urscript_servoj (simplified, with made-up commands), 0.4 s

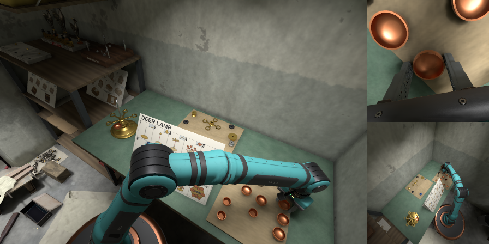R joints 69 21 88 0 71 -25, 346 -741 35, 0 0 -100, 69 72 0, 50. Camera -76 -372 805, 72 16 -67, 24 -97 2
servoj([1.2030, 0.3699, 1.5312, -0.0015, 1.2352, -0.4365])
rq_move(140)

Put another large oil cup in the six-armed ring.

servoj([1.2029, 0.3659, 1.5171, -0.0018, 1.2537, -0.4364])
rq_move(178)
